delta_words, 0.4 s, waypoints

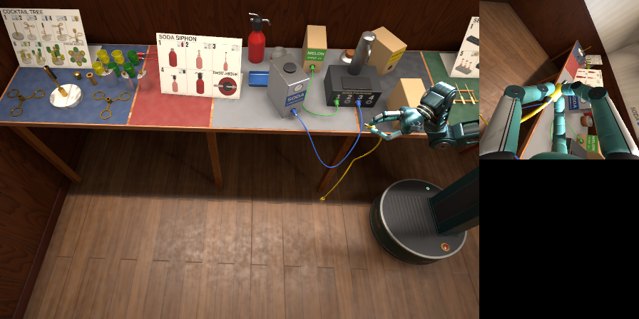R 482 890 643, -93 37 6, -10 -40 91, 14, tips 0 -17 149, 11 6 149, -14 8 149. Base. Camera 2069, -1 87 49, 100 1 0

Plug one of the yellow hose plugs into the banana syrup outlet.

R right 0 tipaway 0 close 14t498522486i492492495m522476479 B500500500
